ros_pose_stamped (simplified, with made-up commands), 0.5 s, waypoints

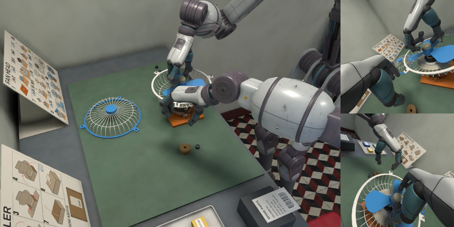R 558 -127 177, -1 0 -100, 87 49 -1, 23, tips 24 28 134, 25 89 135, 9 54 92. L 635 42 158, 14 -16 -98, -66 72 -21, 58, tips 21 -18 153, 34 -97 155, 9 -97 155. Base. Camera 943 701 844, -28 -68 -68, -92 40 -2
right_pose: {position: {x: 0.5579, y: -0.1269, z: 0.1772}, orientation: {x: -0.505, y: -0.863, z: 0.002, w: 0.007}}
right_gripper: {position: 0.0234}
right_thumb: {thumb_x: 0.0244, thumb_y: 0.0276, thumb_z: 0.1336}
right_index: {index_x: 0.0251, index_y: 0.0886, index_z: 0.1354}
right_middle: {middle_x: 0.0086, middle_y: 0.0542, middle_z: 0.0924}
left_pose: {position: {x: 0.6354, y: 0.0421, z: 0.1583}, orientation: {x: -0.357, y: 0.928, z: -0.100, w: 0.036}}
left_gripper: {position: 0.0583}
left_thumb: {thumb_x: 0.0213, thumb_y: -0.0185, thumb_z: 0.1532}
left_index: {index_x: 0.0339, index_y: -0.0972, index_z: 0.1545}
left_middle: {middle_x: 0.0090, middle_y: -0.0973, middle_z: 0.1546}
base: {forward: 0.0000, left: 0.0000, turn_left: 0.000}

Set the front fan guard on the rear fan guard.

right_pose: {position: {x: 0.5575, y: -0.1268, z: 0.1969}, orientation: {x: -0.505, y: -0.863, z: 0.002, w: 0.006}}
right_gripper: {position: 0.0239}
right_thumb: {thumb_x: 0.0245, thumb_y: 0.0277, thumb_z: 0.1336}
right_index: {index_x: 0.0250, index_y: 0.0889, index_z: 0.1354}
right_middle: {middle_x: 0.0086, middle_y: 0.0547, middle_z: 0.0919}
left_pose: {position: {x: 0.6352, y: 0.0420, z: 0.1583}, orientation: {x: -0.357, y: 0.928, z: -0.100, w: 0.036}}
left_thumb: {thumb_x: 0.0214, thumb_y: -0.0180, thumb_z: 0.1529}
left_index: {index_x: 0.0339, index_y: -0.0965, index_z: 0.1545}
left_middle: {middle_x: 0.0090, middle_y: -0.0972, middle_z: 0.1546}
base: {forward: 0.0000, left: 0.0001, turn_left: 0.000}
